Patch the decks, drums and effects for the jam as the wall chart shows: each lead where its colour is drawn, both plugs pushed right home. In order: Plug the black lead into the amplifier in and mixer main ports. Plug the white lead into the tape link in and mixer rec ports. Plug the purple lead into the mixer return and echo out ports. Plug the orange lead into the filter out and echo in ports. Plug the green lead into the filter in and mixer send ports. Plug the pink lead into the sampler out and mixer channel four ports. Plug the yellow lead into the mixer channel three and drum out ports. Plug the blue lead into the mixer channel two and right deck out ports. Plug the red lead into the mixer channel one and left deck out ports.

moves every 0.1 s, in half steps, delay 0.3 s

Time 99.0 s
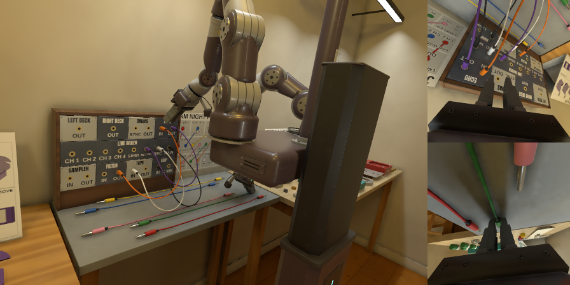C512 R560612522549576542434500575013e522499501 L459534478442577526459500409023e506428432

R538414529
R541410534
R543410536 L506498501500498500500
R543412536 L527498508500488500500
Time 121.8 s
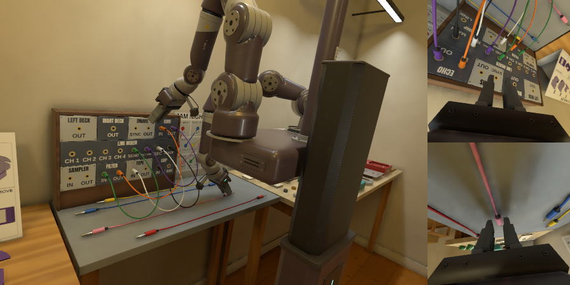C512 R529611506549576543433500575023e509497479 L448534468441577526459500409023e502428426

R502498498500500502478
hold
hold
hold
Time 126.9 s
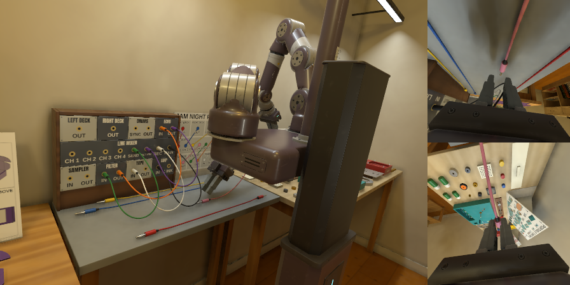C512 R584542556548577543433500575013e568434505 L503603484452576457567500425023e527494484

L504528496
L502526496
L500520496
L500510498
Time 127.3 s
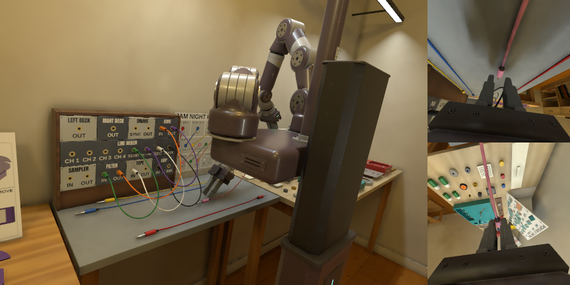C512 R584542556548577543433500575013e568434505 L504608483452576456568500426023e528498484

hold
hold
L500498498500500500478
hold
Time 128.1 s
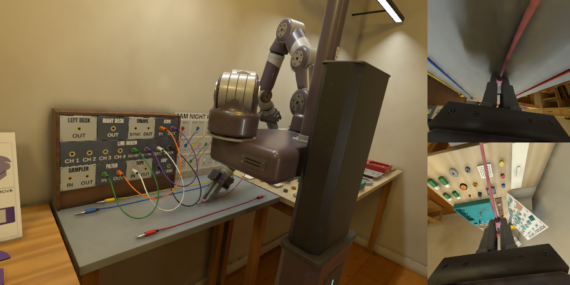C512 R584542556548577543433500575013e568434505 L504612483452576456568500426013e528503484

hold
L498498496
L496498496
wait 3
L502468496
L504434498
L499410506500508500500
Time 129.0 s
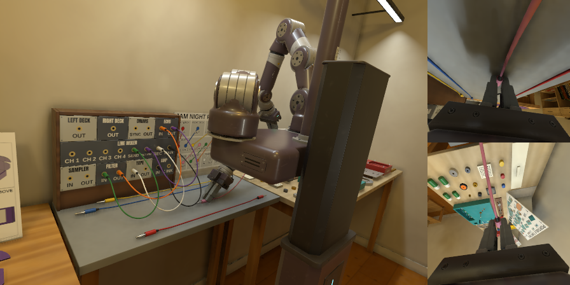C512 R584542556548577543433500575013e568434505 L504612483452576456568500426013e528502484

L491398511500518500500
L482392519500524500500
L478392524498528502500
L474394526498530502500
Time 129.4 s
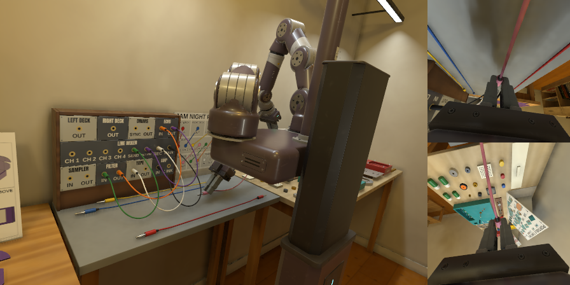C512 R584542556548577543433500575013e568434505 L504600483452577458566500425013e529491484

L474394528498530502500
L476394528500528504500
L476394526500528504500
L474392526500530502500
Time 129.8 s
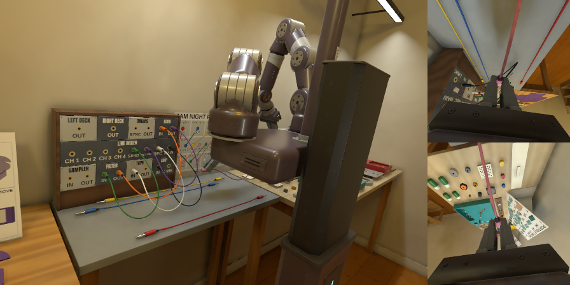C512 R584542556548577543433500575013e568434505 L500578489445577469549500413013e527470478

R494496496 L472394524500530502500
R469494489500490500500 L461398513498530502500
R439490483500480500500 L448406500498530502500
R416486475500472500500 L432430474500528502500
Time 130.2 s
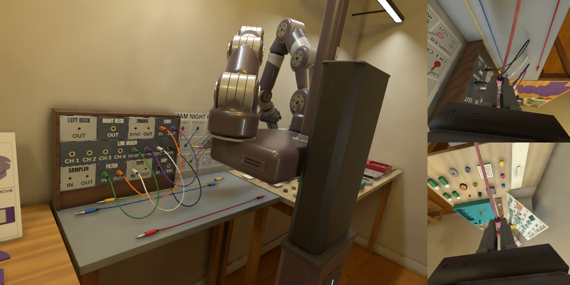C512 R584542556548577543433500575013e568434505 L495555496439577482529501404013e525452468

R402486470500466500500 L420454453502528502500
R397486465500464500500 L417476439500528502500
R399488461500464502500 L418490431500528502500
R401490456500464502500 L420498429500530502500
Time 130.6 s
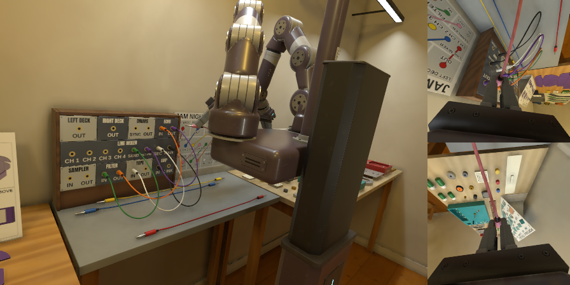C512 R573541553542577548424500565013e563433501 L484536496436577496507500400013e518438455

R404490450500464502500 L422498429500530502500
R406490444500464502500 L422498427500528502500
R407492438498464502500 L422498427500526502500
R411494434498464500500 L422498427498528502500
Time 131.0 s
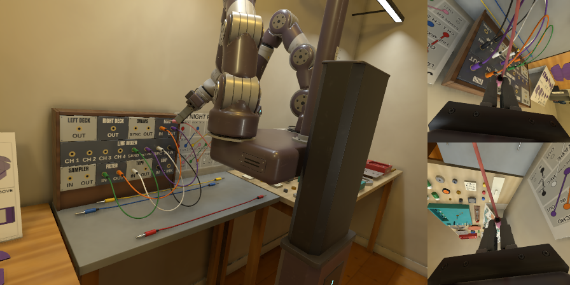C512 R550538546528576558410501543013e557431492 L465533483437577510484501401013e509430440

R415494435500464500500 L426498430498528502500
R427494442500468502500 L435500438500522502500e486512451
R440496449498474502500 L446500447500518502500e487510465
R446496455498476502500e488500477 L450498452498518502500e482508474
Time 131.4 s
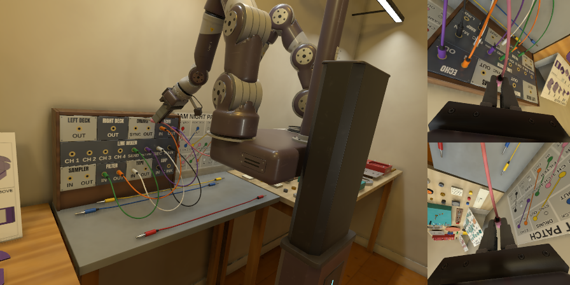C512 R530537533512576564402501518013e552431483 L448533469441577524463501407013e502428426

R445496457500476500500e482500478 L446498451496518502500e465500485
R442496453500476500500e491502489 L444500449498518500500e445492491
R438498451498474500500e501504488 L442502449500518500500e437494487
R429496442498470502500e484504477 L435502442500522502500e467498491
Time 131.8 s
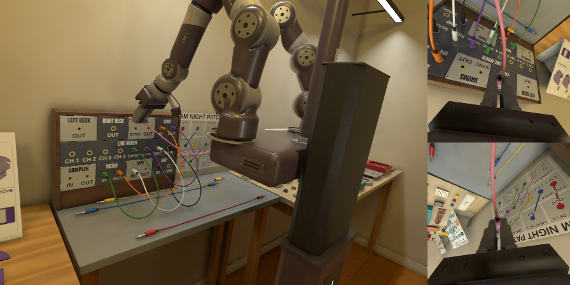C512 R515536522498576565400500497013e550431476 L435533457445576534448501415013e499431417

R419494433500466502500 L429508438498524502500
R416494429500464502500e489504483 L437536440498524500500e400526470
R414494429500464500500e482512474 L449568458500520500500e433516484
R414494429500464500500e489506485 L469590481500512502500e409564484
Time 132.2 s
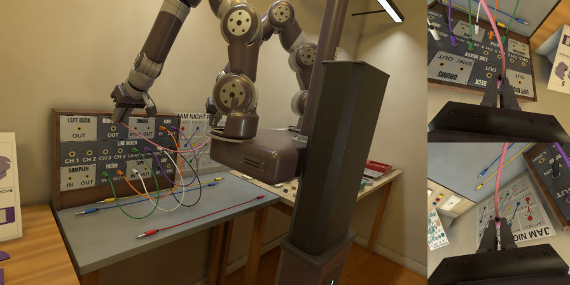C512 R500535511486577563403501477013e547432471 L421534447451576542435501424013e487431413

R416494431500464502500e480516476 L490602497
R418492431498464502500e476514478 L498606504
R421492433498468502500e474516480 L501606506
R434494444500480502500e474520480 L502606504
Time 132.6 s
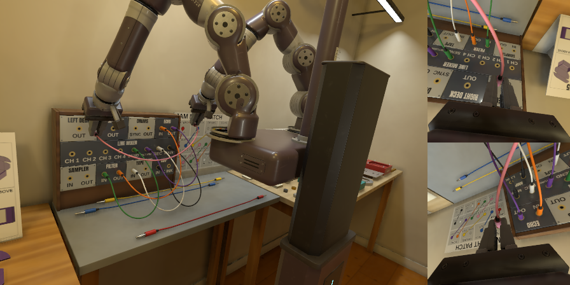C512 R481534496470576557412501452013e542435465 L410547437459577549425501434013e467440408

R451496458500492502500e475520482 L502602504
R474496476 L502586504
L502564502
L504534502
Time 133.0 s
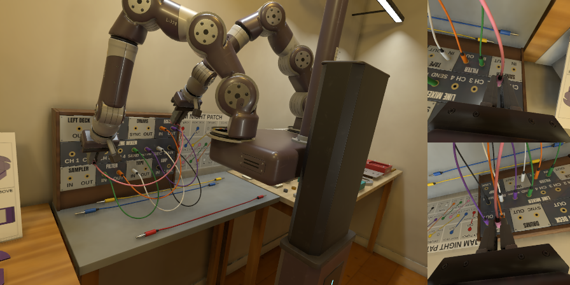C512 R464534482459577549424501435013e536439461 L409571438458577549425501434013e452459409

hold
hold
L504498500
hold
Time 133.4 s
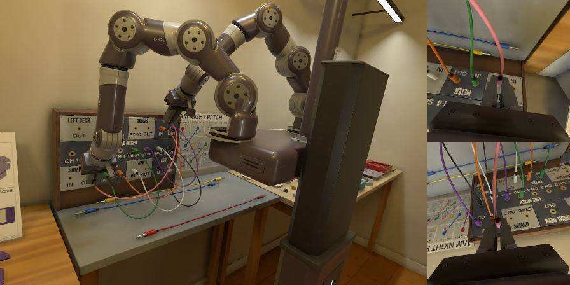C512 R460533479458577549425500434013e535440459 L409585438458577549425500434013e446472410

hold
R506498502
L506498502
R506498502
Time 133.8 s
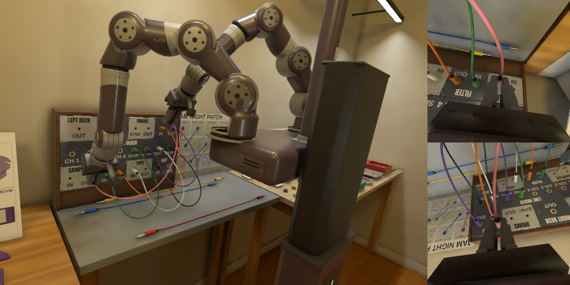C512 R460533479458577549425500434013e535441459 L409585439458577548425500434013e446472410

hold
hold
L498500502
L494504503500498500500
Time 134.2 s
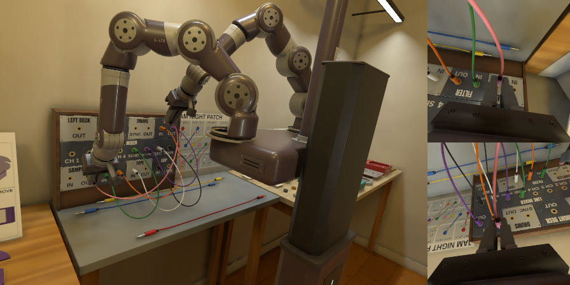C512 R460533480458577549425500434013e535440459 L409585439458577548425500434013e446472410

L491502509
L491498515
L491498515
L491496513
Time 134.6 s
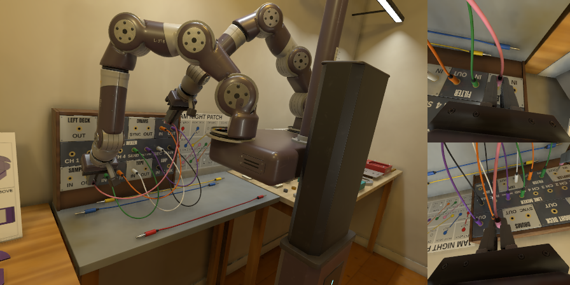C512 R460533480458577549425500434013e535440460 L408586439458577548425500434013e446473411

L493496507
hold
hold
L495496508
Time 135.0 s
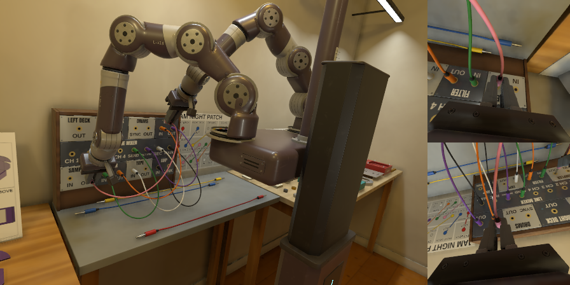C512 R460533480458577549425500434013e535440460 L406586442458577548425500433013e445473413

L489496517
L484496521
L482496523
L478496526
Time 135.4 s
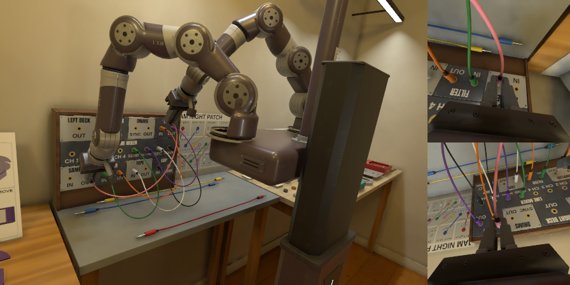C512 R460533480458577549425500434013e535440460 L405586443458577548425500434013e445473414

L478498526
L484498519
hold
L485496517
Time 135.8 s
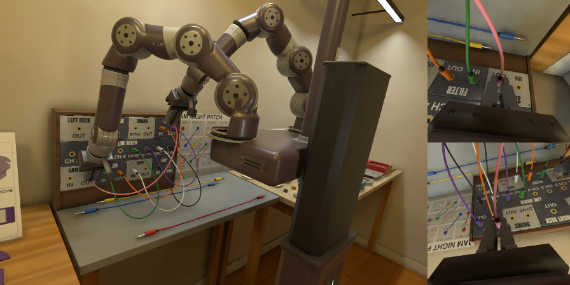C512 R461533479458576549425500434013e535440459 L402586446458578547426500433013e445474417

hold
L487496517
L491496511
L498498506504502504514
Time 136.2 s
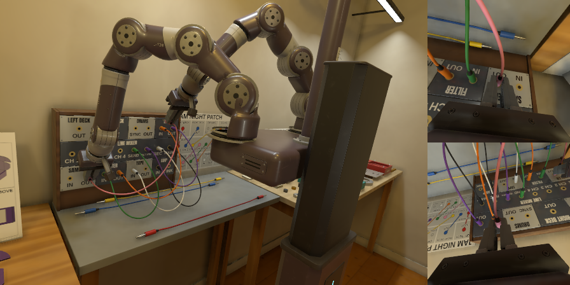C512 R461533479458576549425500434013e535440459 L402586447459578547426501433013e445474418

L500496504504502504510
L506496499
L513472487
R501496492 L520446476
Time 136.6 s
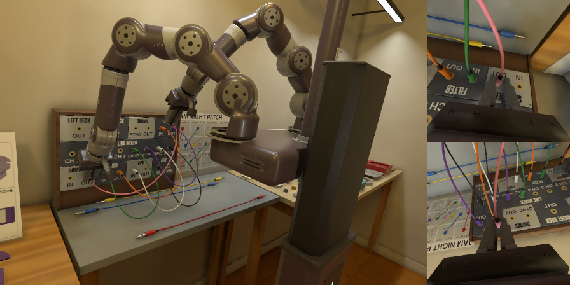C512 R461533479458576549424500434013e535440460 L401586447458577547425500434027e445474417

R480496476496500504500 L523426468
R455498458493500509500 L523412464
R433498440489498513500 L519408463
R422498427487498515500 L515406463
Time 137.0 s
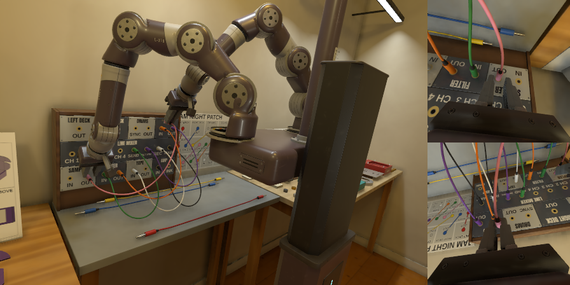C512 R460533479458577549424500434013e535440459 L403581445457577548425500434023e447469415

R418502425487498517500 L515404463
R420514429487498517500 L515404461
R438546451487498517500 L515406463
R460578475486498519500 L515410465500502500500
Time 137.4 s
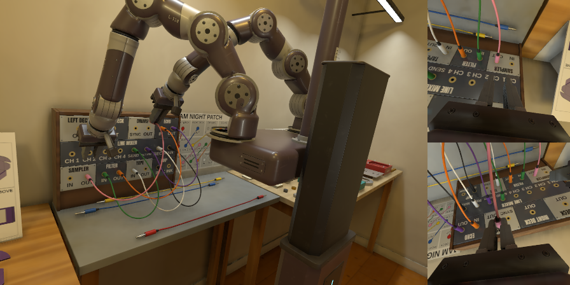C512 R446534468452577543425490435013e529447455 L407561437457576548425500434023e457451408

R478598496484500519500 L514424471
R490600505487500515500 L512444479
R498586506491498509500 L505468488
R500566504 L502488496
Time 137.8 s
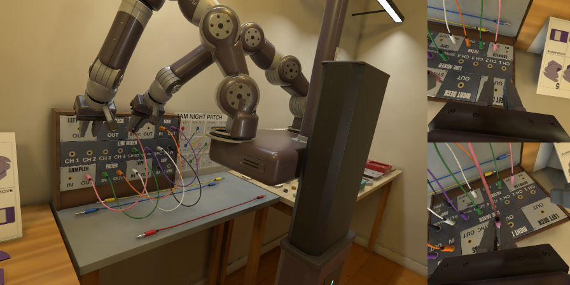C512 R432544457444574536427475437013e520460450 L409541429457576549425500434023e470437404

R502536504
R502510502
R504500500
hold
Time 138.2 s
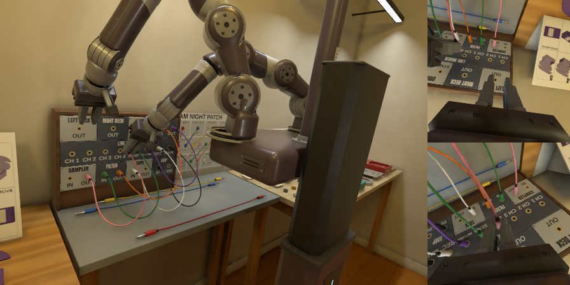C512 R430563458438572532429466438013e515471451 L410534426458576549425500434023e476432402

hold
hold
hold
hold
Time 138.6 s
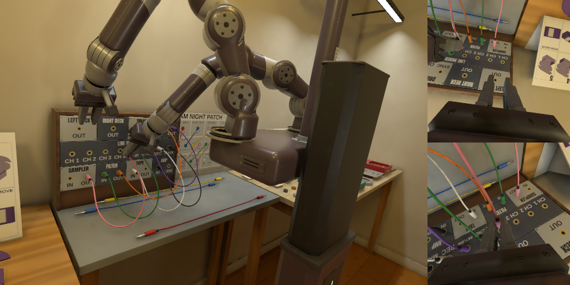C512 R430564458438572531429466438013e514473451 L410534426458576549425500434023e476432402

hold
hold
R499498506
R495500514
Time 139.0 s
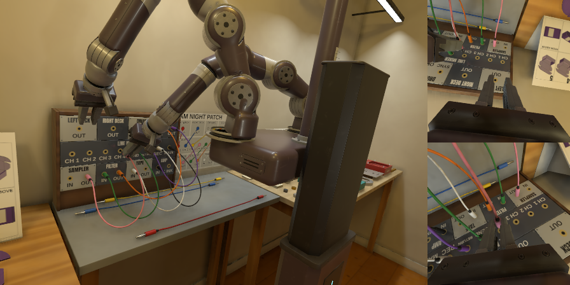C512 R430564458438572531429466438013e514473451 L410534426458577549425501434023e476432402

R491500517
R489498517
R491496515
R493496511
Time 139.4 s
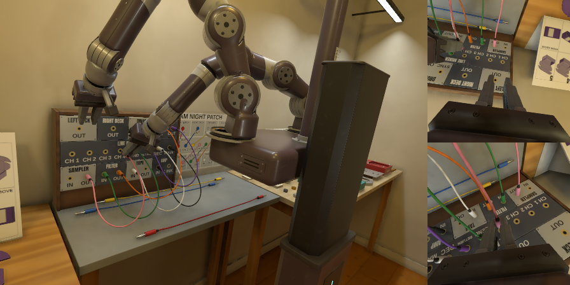C512 R429564460438572531429466438013e514473452 L410534426458576549425500434023e476432402

R497498508
hold
hold
hold
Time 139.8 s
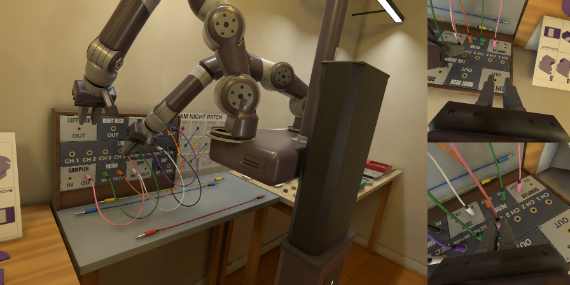C512 R426564463438572531429466438013e513474454 L410534426458577549425500434023e476432402

R495498508
R489498517
R484496521
R482496523
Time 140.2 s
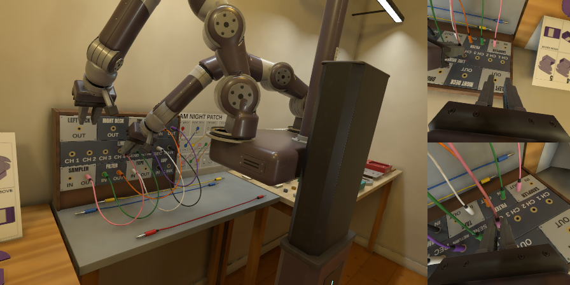C512 R426564464438572531429466438013e513474454 L410534426458576549425500434023e476432402

R478496526
R476498528
R482498521
hold
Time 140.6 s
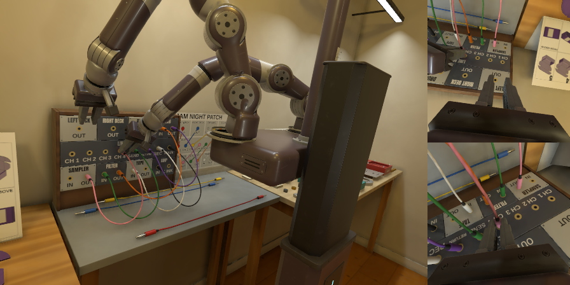C512 R424564466439573531429466438013e511476456 L411533425458576549425500434023e476432402

hold
hold
hold
R493496507
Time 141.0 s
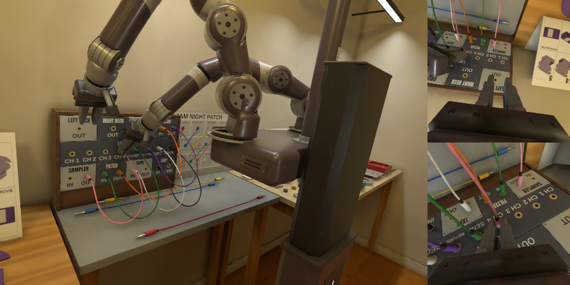C512 R423564468439573530429466438013e511477458 L411533425458576549425500434023e476432402

R500496502502502502515
R500496502502502502509
R500496502
hold
